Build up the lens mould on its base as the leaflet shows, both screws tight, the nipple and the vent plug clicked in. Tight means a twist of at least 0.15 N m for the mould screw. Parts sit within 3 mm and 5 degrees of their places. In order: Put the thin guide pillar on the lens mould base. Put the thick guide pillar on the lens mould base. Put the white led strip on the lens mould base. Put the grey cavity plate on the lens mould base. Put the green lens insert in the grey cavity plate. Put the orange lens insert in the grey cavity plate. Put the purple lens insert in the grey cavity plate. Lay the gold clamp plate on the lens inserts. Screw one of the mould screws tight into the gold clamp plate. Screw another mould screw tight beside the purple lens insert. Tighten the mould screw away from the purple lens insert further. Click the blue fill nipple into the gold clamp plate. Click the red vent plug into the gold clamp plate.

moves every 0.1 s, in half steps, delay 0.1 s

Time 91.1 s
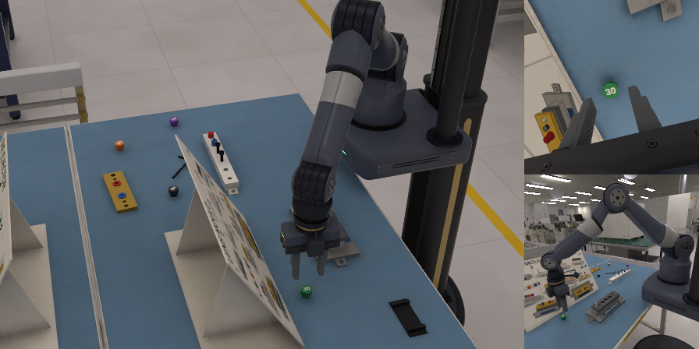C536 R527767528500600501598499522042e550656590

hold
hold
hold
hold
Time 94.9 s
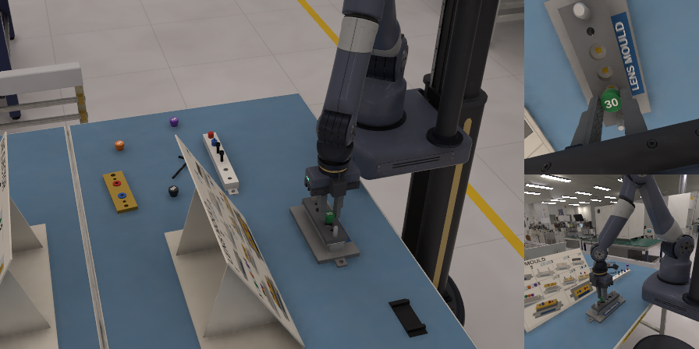C536 R542763573500600500596500529024e557631612

R501512502500500500500
R501510502
R499512503
R499512503
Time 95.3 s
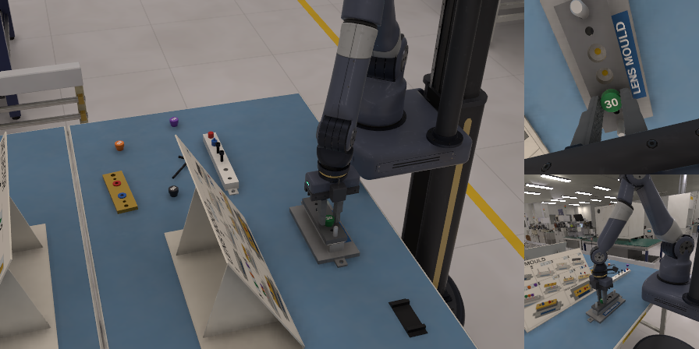C536 R542766573500600500596500529024e557633610

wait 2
R501500502
hold
R499498503500500500510
hold
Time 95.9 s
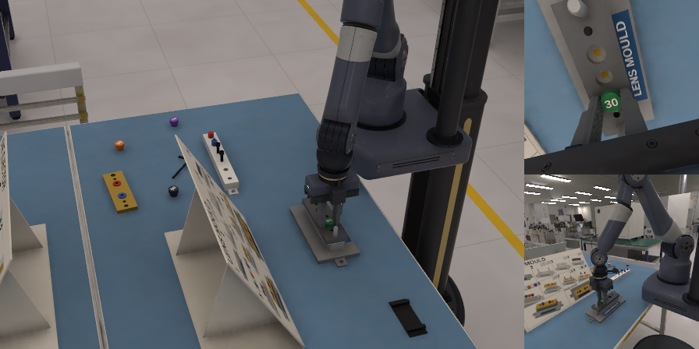C536 R542767573500600500596500529024e556633609

hold
R501500502
R501496502
R498484504
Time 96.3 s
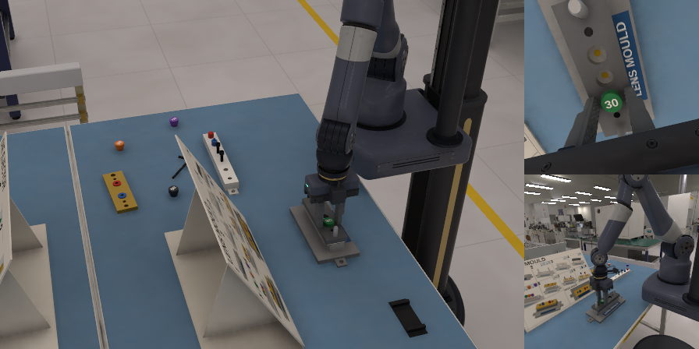C536 R542767573500600500596500529034e556633610

R489470509500500500508
R462472527
R435480544
R419490555
